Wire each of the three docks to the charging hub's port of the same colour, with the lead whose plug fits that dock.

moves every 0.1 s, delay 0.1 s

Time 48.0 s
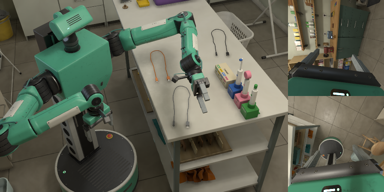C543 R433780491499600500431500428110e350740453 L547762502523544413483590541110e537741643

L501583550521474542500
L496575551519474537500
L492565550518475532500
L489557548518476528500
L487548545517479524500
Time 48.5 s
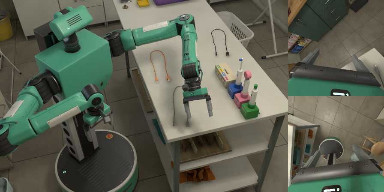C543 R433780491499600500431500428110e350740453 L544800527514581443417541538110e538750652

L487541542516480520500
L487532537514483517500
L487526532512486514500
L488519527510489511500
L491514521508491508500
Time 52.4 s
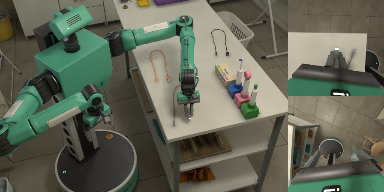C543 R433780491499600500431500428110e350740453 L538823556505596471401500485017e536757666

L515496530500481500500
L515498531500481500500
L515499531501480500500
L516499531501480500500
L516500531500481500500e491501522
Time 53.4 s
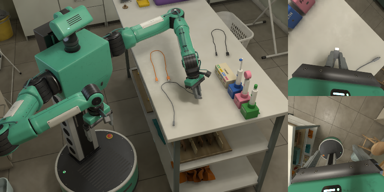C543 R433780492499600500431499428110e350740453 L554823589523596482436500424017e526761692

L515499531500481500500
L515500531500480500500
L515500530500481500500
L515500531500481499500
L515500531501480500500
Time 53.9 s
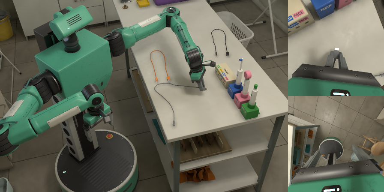C543 R433780491499600500431499428110e350740453 L562823605527596490466500406017e520764701

L515500530501480500500
L516501530500480500500
L517502529500481499500
L518507527500481499500
L518511522500481500500
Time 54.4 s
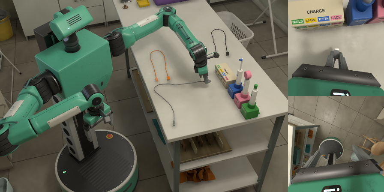C543 R433780492499600500431499428110e350740453 L570824621529596500501500400017e516766706

L518514515500484500500
L517513507501488499500
L515508504501492499500
L514502503
L510499503499499500500
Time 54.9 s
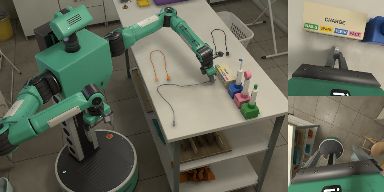C543 R433780491499600500431499428110e350740453 L580831627528596508524501403017e518766703

L505499501
hold
hold
L499498500e501497497
Le501497497
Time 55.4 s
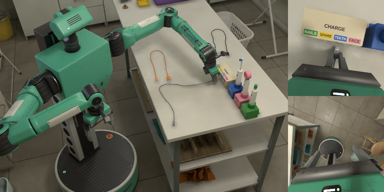C543 R433780492499600500431499428110e350740453 L582831628528596507525500403017e518766703

hold
hold
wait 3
L498498500
L497497500
hold
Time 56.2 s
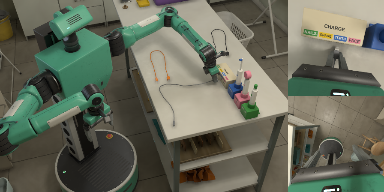C543 R433780492499600500431499428110e350740453 L582831628528596507525500403017e518765703

hold
L499499500
hold
L501499500
L504499501
L506499501
L506499501
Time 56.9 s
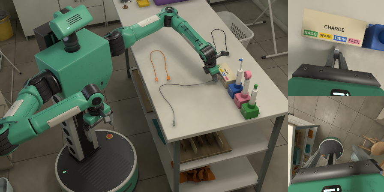C543 R433780492499600500431499428110e350740453 L583831628528596507525500403017e519765702

L505498501501500499500
L503498501
L502498500
L502499501
L502499501
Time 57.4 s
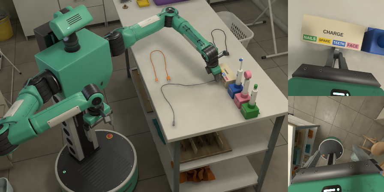C543 R433780492499600500431499428110e350740453 L586830628529595508525501403017e519765701

hold
L501498501
hold
hold
hold
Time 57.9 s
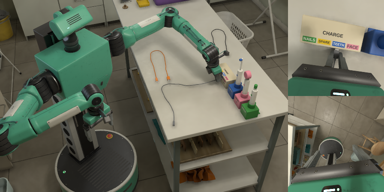C543 R433780491499600500431499428110e350740453 L586831629528596508525501403017e519765701

L504498501
L507498502
L509498503
L511498503
hold
hold
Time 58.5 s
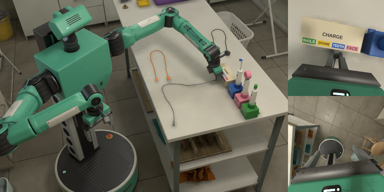C543 R433780491500600500431500428110e350740453 L588831629526596508525501403017e520765700

L504498501
L502498501
L500498500
L498498500
L497498500
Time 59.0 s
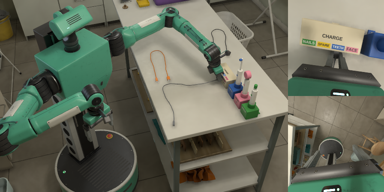C543 R433780491499600500431499428110e350740453 L588831629528596508525501403017e520765701

hold
hold
L498498500500500500511
hold
hold
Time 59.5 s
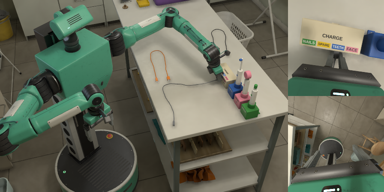C543 R433780492499600500431499428110e350740453 L588831629529595508525501403028e520765701

hold
L497494500
L495486499500501500500
L490478496499505500500
L485475491500510500500
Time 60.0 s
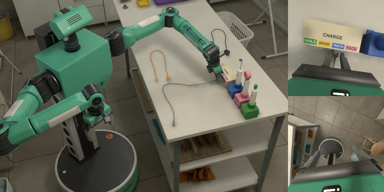C543 R433780492499600500431499428110e350740453 L587827629529596507523500403028e519765702

L481477486500515501500
L477483479500518501500
L473489475500519501500
L472493473500519501500
Re501501500 L473497473500519501500e505495493
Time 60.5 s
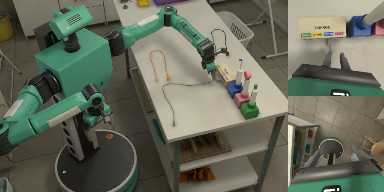C543 R433780492499600500431499428110e350740453 L576819619529596499494500400028e519764702

L473499472500519501500e506494491
L473498471500519500500
L473499472500519501500
L473500472500520501500
L473500473500519501500
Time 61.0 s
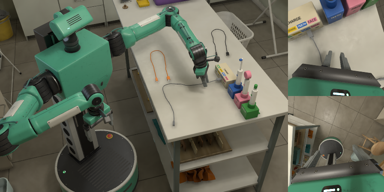C543 R433780491499600500431499428110e350740453 L563818603525596489460500408028e522762698

L473500472500519501500
L473500472500519501500
L473499473500519500500e510492480
L472499472500520500500
L473499472500519501500
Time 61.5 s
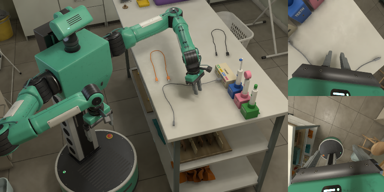C543 R433780491499600500431499428110e350740453 L550819588519596482431501428028e527759689

L473500472500519501500
L473499473500519501500
L473499473501519500500
L473499473501519500500e510491471
L473500472500519500500
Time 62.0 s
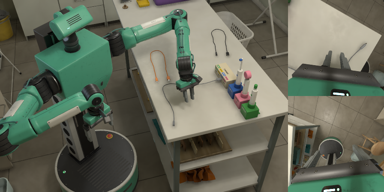C543 R433780491499600500431499428110e350740453 L537819573512597478410501455028e533756676

L473499472500520500500
L473500473500520501500
L473501473500519501500
L473503473500519500500
L476507476501517500500e506498468
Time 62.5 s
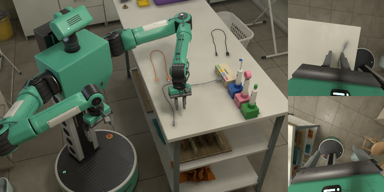C543 R433780491499600500431499428110e350740453 L523820558502597476401500489028e537755661

L482512482501514500500e504500473
L488515489500510500500
L494515496
L498511499499502500500
L500507501
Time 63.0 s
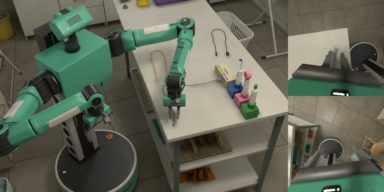C543 R433780491499600500431499428110e350740453 L517827551498597477400500508028e539756653

L500503501
hold
hold
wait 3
L500500501
hold
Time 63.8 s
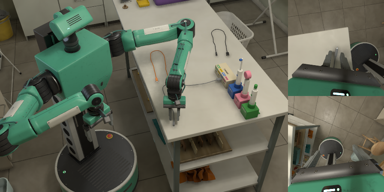C543 R433780491499600500431499428110e350740453 L517828551498597477400500509028e539757653

hold
L499499501
hold
L499500501
L499506502
L498513503
L497516503
L497514502
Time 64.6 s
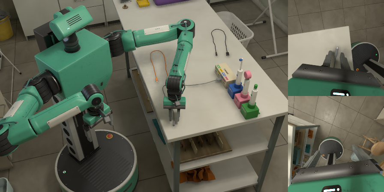C543 R433780491499600500431499428110e350740453 L517832552498597477400500509028e539759653

L498511501
L499509501
L500505501
L500502500
L500503500501500500472
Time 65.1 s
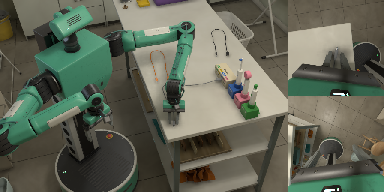C543 R433780491499600500431500428110e350740453 L517837552498597476400500509028e539761653

hold
L499503501500500500500
hold
hold
hold
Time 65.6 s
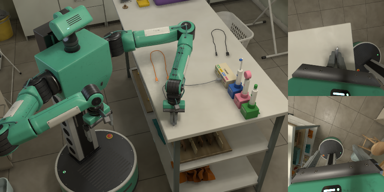C543 R433780491499600500431500428110e350740453 L517837552498597477400500509010e539761652

L499496500e500495498
L500488501500499500500
L501478501500494500500
L504474504500489500500
L510475508500485500500
L517479512500482500500
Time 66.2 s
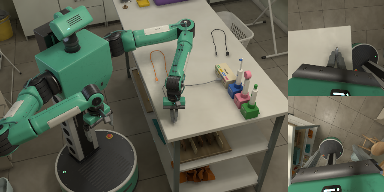C543 R433780491499600500431500428110e350740453 L518828553501597477400500498010e538757655

L522485515500481500500
L525490517500480500500
L526494518500480500500e496497516
L526497518500481499500
L525499518500481499500
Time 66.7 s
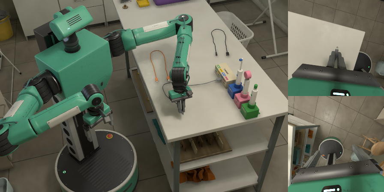C543 R433780491499600500431499428110e350740454 L530823561508597478407500464010e536755666

L526499518500480500500
L525499518501481500500
L526500518501481500500
L526500518500480499500
L526499518500480499500e497498511
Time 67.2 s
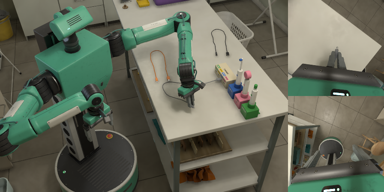C543 R433780491499600500431500428110e350740454 L544823571515597483425500433010e534757673

L525499518500481500500
L525499518500481500500
L526500518500481500500
L526499518500481499500
L525500518501481499500
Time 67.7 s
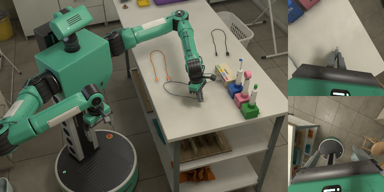C543 R433780491499600500431499428110e350740453 L558823581520597489453500412010e532758679

L525500518501480500500
L525499517500481500500
L526500517500480499500
L526501517500480499500e500499500
L525503517500481499500e501499497
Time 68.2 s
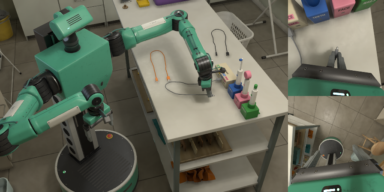C543 R433780491499600500431499428110e350740453 L571824590523597498487500401010e531759680

L524507515500481500500e502500495
L523511513500481500500e503503493
L520513508500484499500e504502490
L517512505500488499500
L515507504500493500500
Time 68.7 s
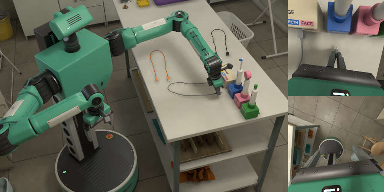C543 R433780492499600500431499428110e350740453 L583829597523597505519500402010e533759677

L513503503500497500500
L509500502
L505499502
hold
hold
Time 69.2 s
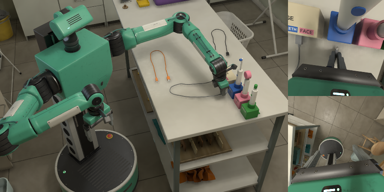C543 R433780492499600500431499428110e350740453 L589831598522597506524500403010e533760676

L499498500
hold
hold
L499499500
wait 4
L498498500
hold
hold
L499499500500499500500
